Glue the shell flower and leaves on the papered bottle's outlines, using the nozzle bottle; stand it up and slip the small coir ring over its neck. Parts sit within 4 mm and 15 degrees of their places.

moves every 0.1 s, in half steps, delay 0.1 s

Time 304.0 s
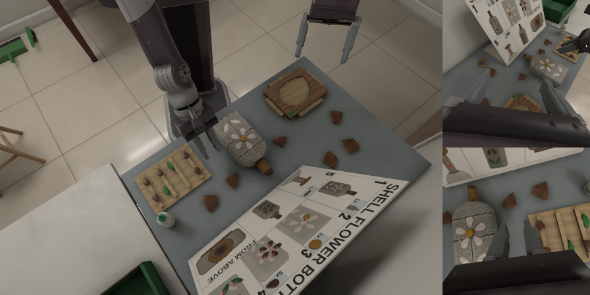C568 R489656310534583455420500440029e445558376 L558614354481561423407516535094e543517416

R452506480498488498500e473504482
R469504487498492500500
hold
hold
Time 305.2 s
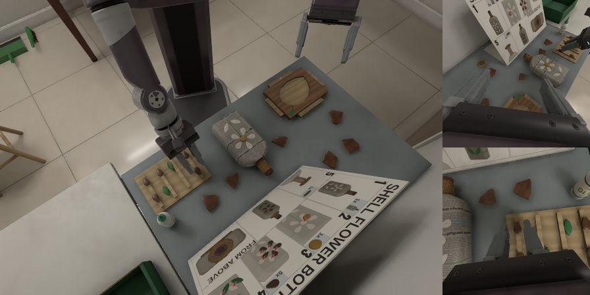C568 R481664303536583457423500436029e439565371 L558614354481561423407516534094e544516415

R505524495
R500514500
hold
R498498500
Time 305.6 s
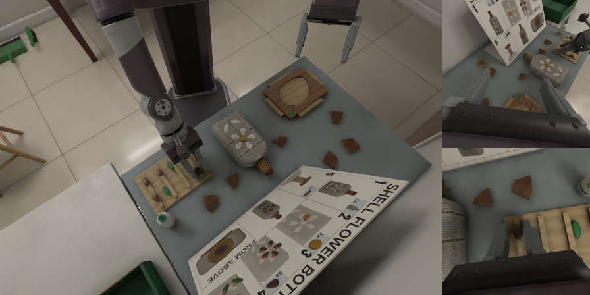C568 R482669302535583456422500438029e441570370 L558614354481561423407516534094e544516416

hold
R500498500500500500485
R498498502
R498498502
hold
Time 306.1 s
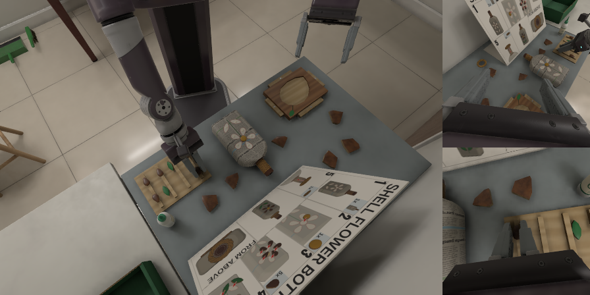C568 R482669301535583456422500438017e441570370 L558614354481561423407516534094e544516416

R498494500
R498478502
R501460506500502500500
R513442518500508500500
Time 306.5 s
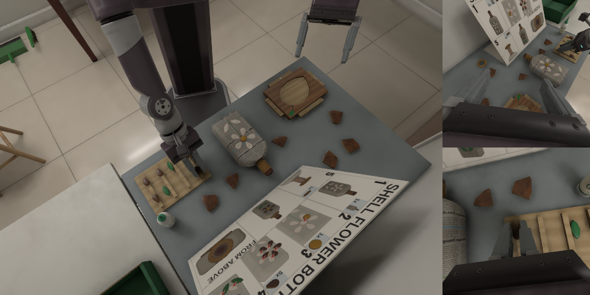C568 R482667301535583456422500438017e441569370 L558614354481561423407516534094e544516415

R528434532500516500500
R543448552502526500500
R556470568502532500500
R563484575500536500500
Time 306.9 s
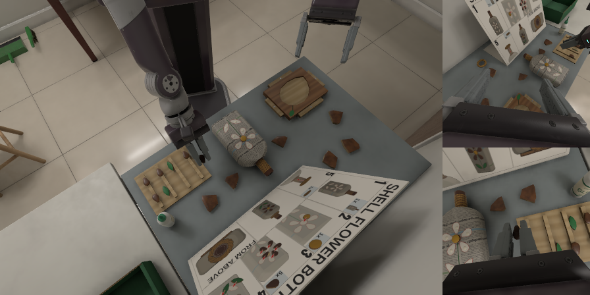C568 R487656308530582452415500447017e445556374 L558614354481561423407516534094e544516416

R564488577500536500500
R564488577502536500500
R562490577502536500500e569486539
R559490575502536500500e562498542
